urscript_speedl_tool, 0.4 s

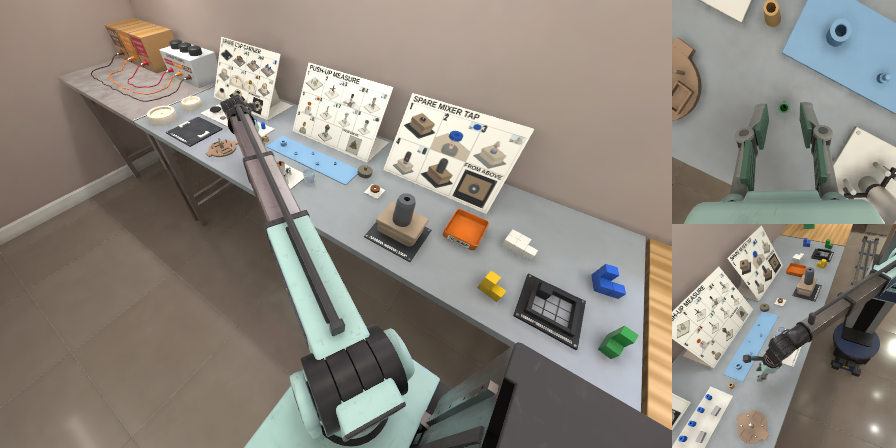R -325 668 1017, 6 90 44, 99 0 -12, 35. Camera 742, 0 75 66, 100 0 0

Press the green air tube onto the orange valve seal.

speedl(in_tool([-0.016, 0.000, 0.074, 0.00, 0.02, 0.00]), a=5)
rq_move(161)
